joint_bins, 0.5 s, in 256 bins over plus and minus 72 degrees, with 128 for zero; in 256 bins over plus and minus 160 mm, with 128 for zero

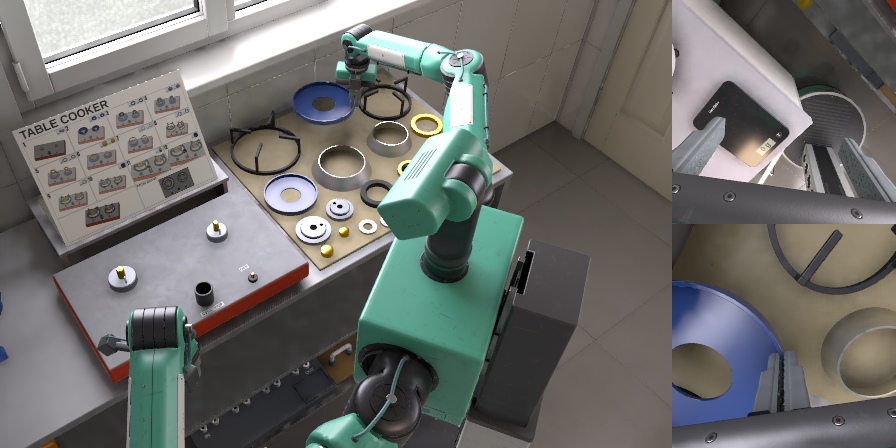R joints 101 79 -120 57 -77 75 -129, 485 -805 103, 0 0 -100, -97 -25 0, 3. L joints 100 70 -77 130 -72 105 -117, 406 310 323, 0 0 -100, 0 -100 0, 110. Torso joints 616. Base. Camera -18 764 1428, 22 -63 -75, -93 -36 3

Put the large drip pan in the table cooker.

137 141 136 169 111 139 158 0 128 128 128 128 128 128 128 255 128 128 128 128
